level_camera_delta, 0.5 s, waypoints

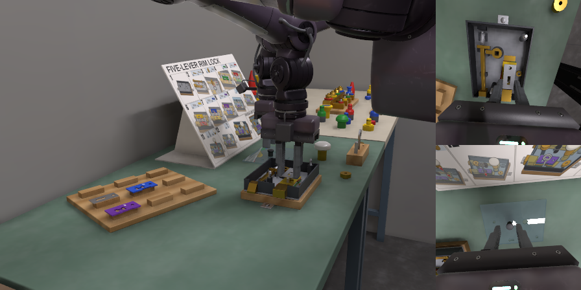R 136 311 1093, 0 100 0, 46 0 89, 34. L 143 299 815, 0 100 0, 89 0 -47, 23. Base. Camera 1208, -1 28 96, 100 2 0

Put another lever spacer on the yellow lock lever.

R500500500 L499504501500500500477 B500500500
